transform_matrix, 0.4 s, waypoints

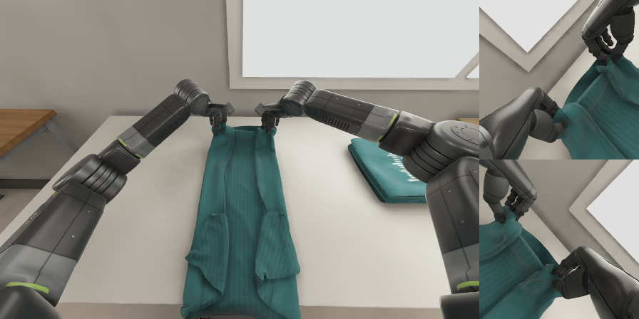R 656 -108 902, 8 3 -100, 95 31 9, 1, tips 15 36 125, 22 52 126, 4 52 127, -13 48 122, -28 49 109. L 661 69 900, 7 -3 -100, -93 36 -8, 0, tips 15 -33 124, 21 -49 125, 3 -48 126, -13 -47 121, -28 -48 109. Base. Head 0 42. Camera 130 -1 1310, 67 0 -75, 0 -100 0
right matrix: -0.309 0.948 0.081 0.656 0.951 0.308 0.027 -0.108 0.000 0.085 -0.996 0.902; gripper: 0.001; thumb: 0.015 0.036 0.125; index: 0.022 0.052 0.126; middle: 0.004 0.052 0.127; ring: -0.013 0.048 0.122; little: -0.028 0.049 0.109
left matrix: -0.362 -0.929 0.071 0.661 -0.932 0.361 -0.034 0.069 0.006 -0.078 -0.997 0.900; gripper: 0.000; thumb: 0.015 -0.033 0.124; index: 0.021 -0.049 0.125; middle: 0.003 -0.048 0.126; ring: -0.013 -0.047 0.121; little: -0.028 -0.048 0.109
base: 0.000 0.000 0.000
head: -0.002 0.734

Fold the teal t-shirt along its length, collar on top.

right matrix: -0.317 0.942 0.112 0.613 0.948 0.314 0.043 -0.106 0.005 0.120 -0.993 0.936; gripper: 0.000; thumb: 0.019 0.072 0.108; index: 0.019 0.031 0.116; middle: 0.005 0.040 0.120; ring: -0.012 0.047 0.122
left matrix: -0.362 -0.926 0.103 0.620 -0.932 0.359 -0.049 0.071 0.009 -0.114 -0.993 0.935; thumb: 0.019 -0.068 0.108; index: 0.018 -0.029 0.116; middle: 0.005 -0.038 0.120; ring: -0.013 -0.046 0.121
